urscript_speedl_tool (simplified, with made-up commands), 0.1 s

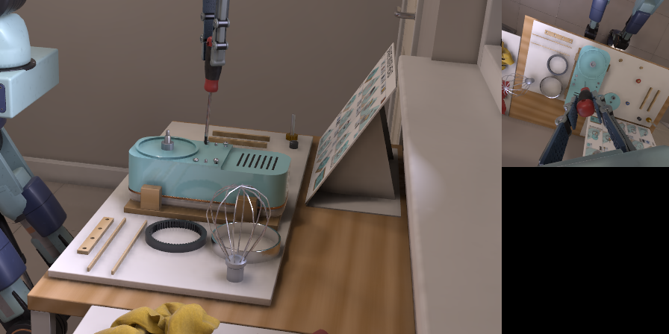R -47 326 1439, 0 100 0, -43 0 91, 31. Base. Camera 1366, 2 35 93, 100 -6 0

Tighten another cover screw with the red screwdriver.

speedl(in_tool([-0.033, 0.018, -0.002, 0.03, -0.01, -1.44]), a=5)
rq_move(215)
set_base([0.000, 0.000, 0.00])
